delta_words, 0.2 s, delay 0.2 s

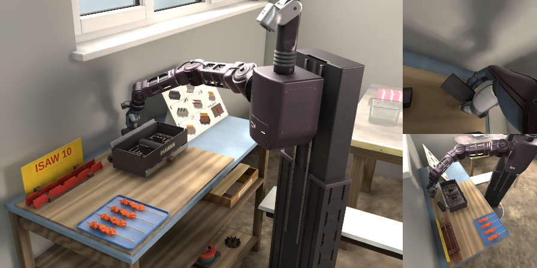R -286 770 1722, 11 98 -17, -53 20 83, 28, tips 12 18 104, 20 58 105, 5 58 105, -8 34 48, -18 34 43. Base. Camera 844, 1 41 91, 100 -2 0

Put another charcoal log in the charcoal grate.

R up 57 near 2 tipaway 1 ccw 19 tipleft 1 close 15t502513497i499494499m500494498r500501499l500501500 B500500500
